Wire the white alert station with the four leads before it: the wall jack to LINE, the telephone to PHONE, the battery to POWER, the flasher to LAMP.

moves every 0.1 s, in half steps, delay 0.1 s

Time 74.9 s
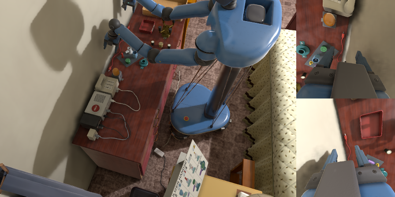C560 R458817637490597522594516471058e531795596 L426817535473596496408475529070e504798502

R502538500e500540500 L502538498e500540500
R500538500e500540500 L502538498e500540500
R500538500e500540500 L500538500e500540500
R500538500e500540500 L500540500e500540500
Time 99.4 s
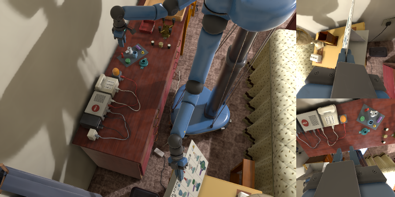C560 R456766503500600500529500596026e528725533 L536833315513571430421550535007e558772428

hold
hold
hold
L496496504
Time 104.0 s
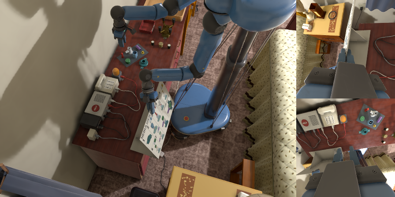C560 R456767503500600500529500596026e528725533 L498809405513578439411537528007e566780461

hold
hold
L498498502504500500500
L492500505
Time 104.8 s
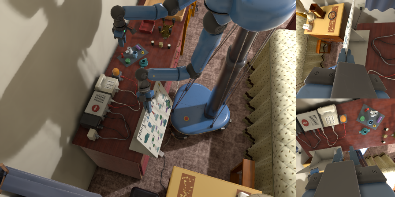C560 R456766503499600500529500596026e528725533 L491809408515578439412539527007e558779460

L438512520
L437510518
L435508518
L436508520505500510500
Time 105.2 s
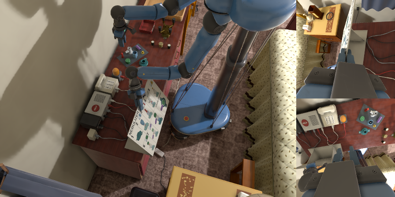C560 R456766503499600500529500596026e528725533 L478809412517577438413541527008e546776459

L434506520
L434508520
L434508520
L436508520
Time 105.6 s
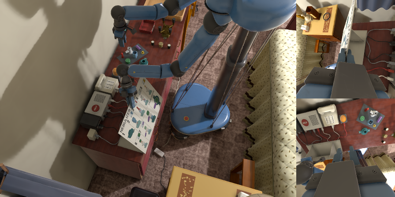C560 R457766503499600500529500596026e528725533 L466809416518577438413542528008e534772459

L445508517
L457508512
L473508507
L482508504
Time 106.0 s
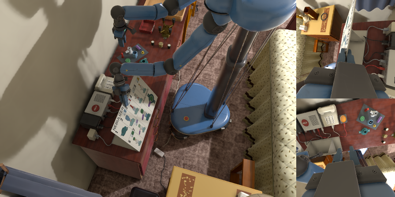C560 R456766503499600500529500596026e528725533 L458809419518577439414542528008e527768460

hold
hold
hold
hold
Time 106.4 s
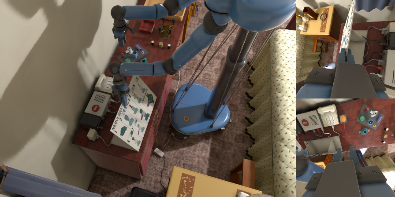C560 R457766503499600500529500596026e528725533 L458809419517577438413541528008e527768460

hold
hold
hold
hold
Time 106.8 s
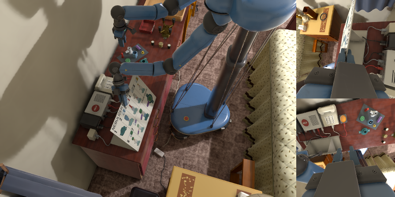C560 R457766503499600500529500596026e528725533 L458809419517577439413541527008e527768460

hold
hold
hold
L498506502504500502500
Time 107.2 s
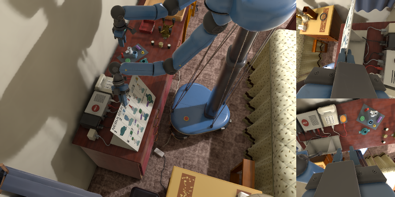C560 R456766503499600500529500596026e528725533 L457809419516577438413540527008e527768460

L502500500504500496500
L516490496501498492500
L529482491501500490500
L547484486501500490500
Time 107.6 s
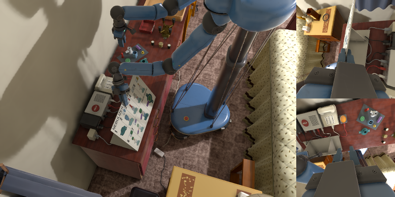C560 R456767503500600500530500596026e528725533 L460807418522576439416546528007e528768460

L559490482497500494500
L565496482498500496500
L563498482
L561500482
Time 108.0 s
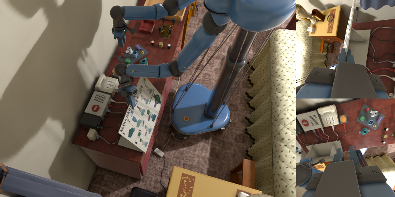C560 R456766503500600500529500596026e528725533 L474806414523575438417549528007e539773459

L559502482
L555502483
L553502485500498496500
L545502488
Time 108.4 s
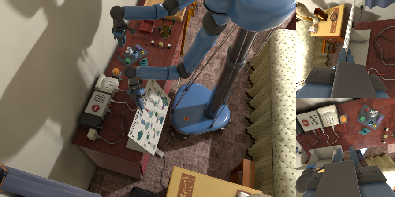C560 R456766503500600500529500596026e528725533 L486807410524575438417549527007e550777459

L533502491
L520502496
L510500499
hold
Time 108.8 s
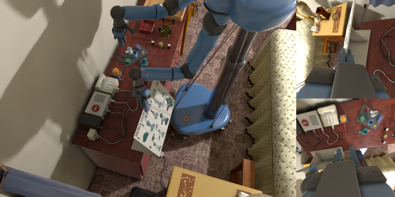C560 R456766503500600500529500596026e528725533 L491808408525575438417550527007e554778459

hold
hold
hold
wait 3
L502498500
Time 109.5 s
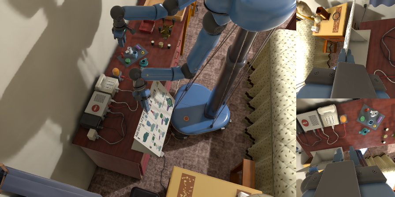C560 R456766503500600500529500596026e528725533 L491808408525575438417550527007e554778459

hold
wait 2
L500498500496500500500
L500502500494500501500
L502506502
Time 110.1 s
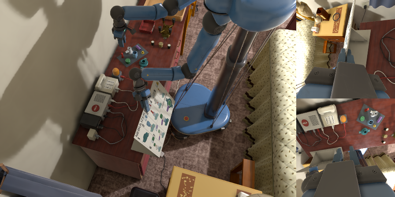C560 R456766503500600500529500596026e528725533 L491808408524573436417550526007e554778459

L502506502498500498500
hold
L500500500
L500500500
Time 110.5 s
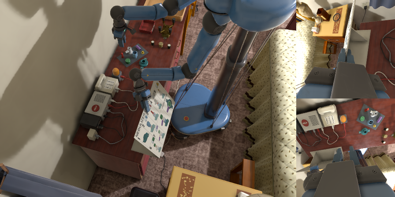C560 R456766503500600500529500596026e528725533 L491809408525573436417550525007e555778459

hold
hold
L498498502
L492498503498500502500
L480500506
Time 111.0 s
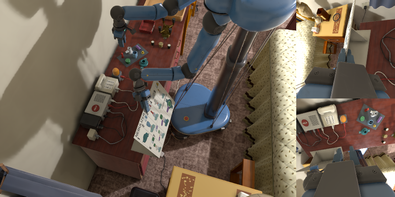C560 R456766503500600500529500596026e528725533 L490809409524573436417550526007e554778459

L469500509498500504500
L461500512
L455500512
L453500513
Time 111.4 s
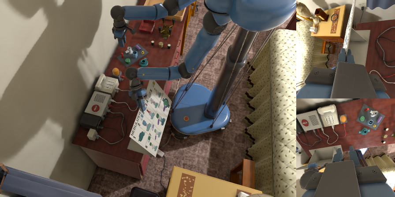C560 R456766503499600500529500596026e528725533 L481809411524573436417549526007e547776459

L453500514
L453500513
L453500513
L453500513
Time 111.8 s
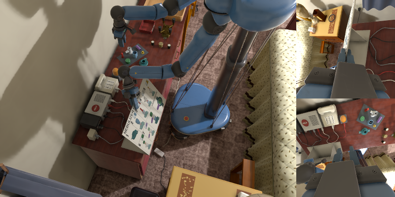C560 R456766503499600500529500596026e528725533 L472809414524573436417549526007e537773459

L453500513
L453500513
L457500512
L465500509
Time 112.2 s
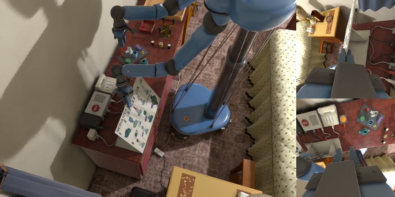C560 R456766503499600500529500596026e528725533 L461809417524573436417549526007e528768460

L475500508
L484500505
L492500501
hold
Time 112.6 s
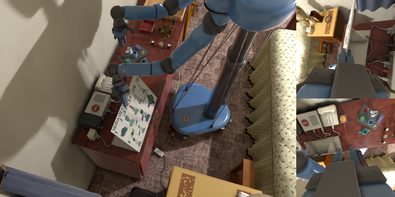C560 R456766503499600500529500596026e528725533 L458809418524573436417549526007e524766460

hold
L498500500
hold
L500498500500500498500
hold
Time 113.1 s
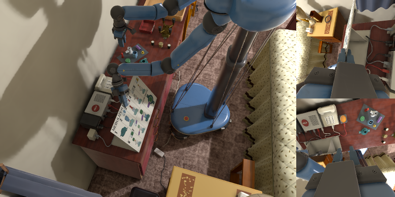C560 R456766503500600500529500596026e528725533 L458809418524573436417550526007e524766460

hold
hold
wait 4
L500498500500500498533
L500498500500500500500
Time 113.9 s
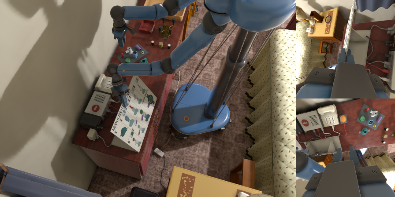C560 R456766503500600500529500596026e528725533 L458809418524573436417550526007e524766460

hold
hold
hold
hold
hold
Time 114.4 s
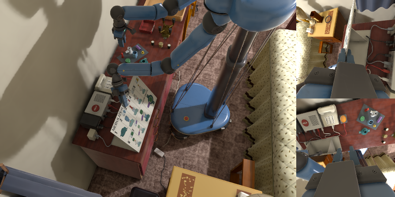C560 R456766503500600500529500596026e528725533 L458809418524573436417550526007e524766460

hold
hold
hold
hold
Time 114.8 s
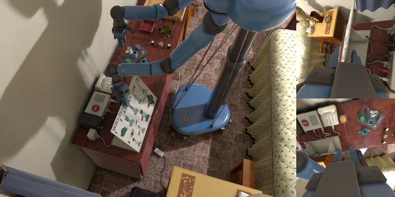C560 R456766503500600500529500596026e528725533 L458809418524573436417550526040e524766460

L500498504500500502500
L497492510500500504500
L490472525501500506500
L482448546499500510500
L496438547500498518500
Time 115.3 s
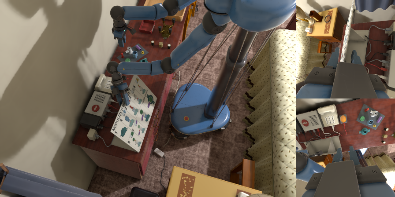C560 R456766503500600500529500596026e528725533 L457805422521574436415547526040e524766462

L527438530501498530500
L551452509499500534500
L562470492499500530500
L551484485500498520500
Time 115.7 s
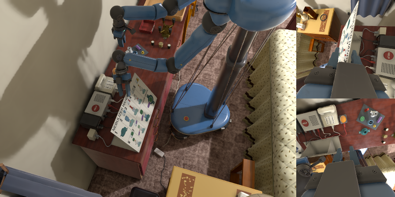C560 R456767503500600500529500596026e528725533 L463793428504577436407527526040e539774463

L529492489499498510500
L510498495498500504500
hold
hold
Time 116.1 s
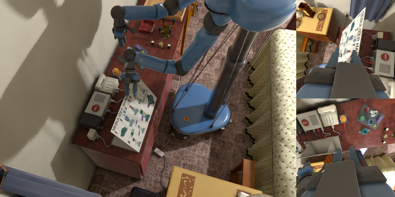C560 R456766503500600500529500596026e528725533 L468791425498577436405519526040e544775463

L502500500
hold
hold
hold
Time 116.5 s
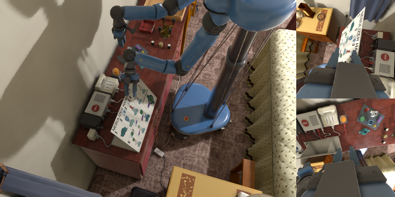C560 R456766503500600500529500596026e528725533 L469791426499577436405520526040e544775463

hold
L500500500
hold
hold
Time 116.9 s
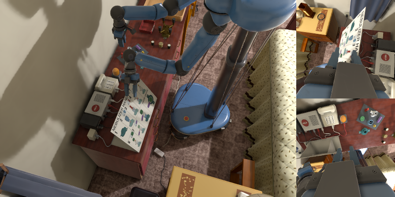C560 R456766503500600500529500596026e528725533 L469792425499577436405520526040e544775463

hold
hold
hold
hold
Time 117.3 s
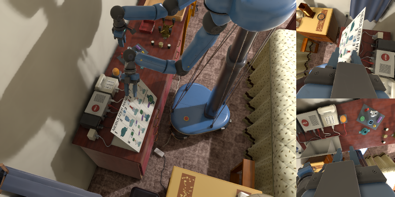C560 R456766503500600500529500596026e528725533 L469791425499577436405520526040e544775463

hold
hold
hold
hold
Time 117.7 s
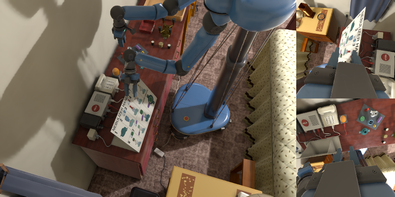C560 R456766503500600500529500596026e528725533 L469792425499577436405520526040e544776463

hold
hold
hold
hold
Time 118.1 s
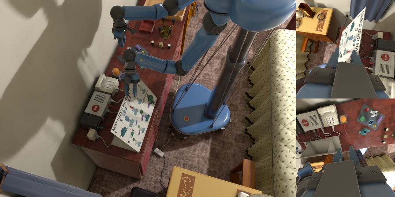C560 R456766503500600500529500596026e528725533 L469791425499577436405520526040e544775463

done
